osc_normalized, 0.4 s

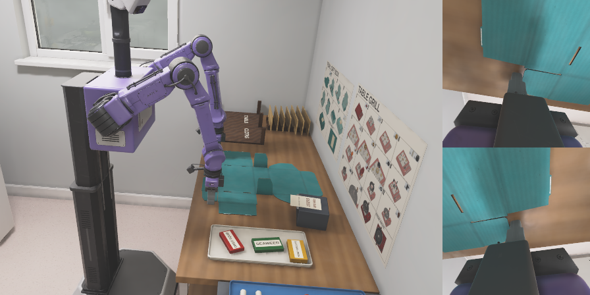R 416 -115 12, 0 0 -100, 5 -100 0, 0. L 396 302 12, -1 0 -100, 5 -100 0, 0. Base. Camera 497 -1323 835, -4 90 -43, 100 7 6

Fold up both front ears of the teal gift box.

[-0.002, 0.027, 0.087, 0.015, -0.002, 0.011, 1.00, 0.002, -0.024, -0.011, 0.000, 0.000, 0.000, 1.00, 0.000, 0.000, 0.000]
